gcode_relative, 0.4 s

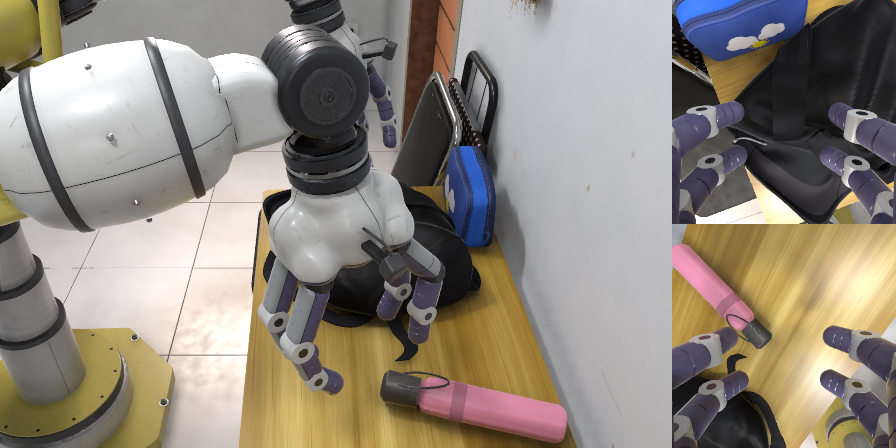R 925 -204 164, 16 1 -99, -59 -80 -10, 98, tips 30 -65 234, 29 58 234, -29 58 234, -29 -58 234. L 773 230 146, 33 2 -94, 4 -100 -1, 98, tips 29 64 235, 29 -59 235, -29 -59 235, -29 59 235. Camera 1090 -690 741, -30 73 -61, 93 38 0

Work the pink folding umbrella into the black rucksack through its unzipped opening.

T1 G91 G1 X43.4 Y42.9 Z-50.7 A-6.9 B-0.5 C32.6 S103.2
T1 M100 (thumb) 0.0 -0.7 0.0
T1 M100 (index) 0.0 0.2 -0.4
T1 M100 (middle) 0.0 0.2 -0.4
T1 M100 (ring) 0.0 -0.2 -0.4
T2 G91 G1 X7.3 Y-7.7 Z-39.8 A0.1 B-2.0 C-0.1 S86.3
T2 M100 (thumb) 0.0 -9.9 1.3
T2 M100 (index) 0.0 0.0 0.1
T2 M100 (middle) 0.0 0.0 0.1
T2 M100 (ring) 0.0 0.0 0.1
